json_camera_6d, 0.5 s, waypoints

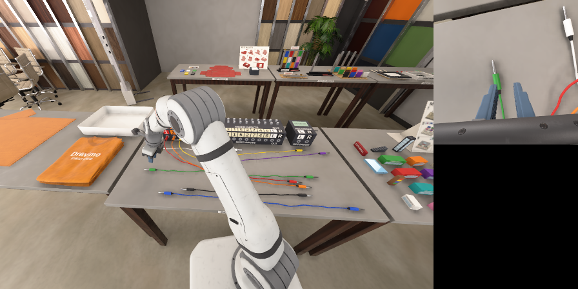R -333 70 749, -33 66 68, 17 -67 73, 24. Base. Camera 1490, 0 -74 -68
{"arm": {"position": [-0.333, 0.070, 0.749], "rotation": [-0.928, -0.356, -0.108, 0.171, -0.666, 0.727], "gripper": 0.024}, "base": [0.000, 0.000, 0.000]}

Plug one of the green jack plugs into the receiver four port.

{"arm": {"position": [-0.337, 0.083, 0.737], "rotation": [-0.942, -0.267, -0.206, 0.031, -0.676, 0.736], "gripper": 0.024}, "base": [0.000, 0.000, 0.000]}
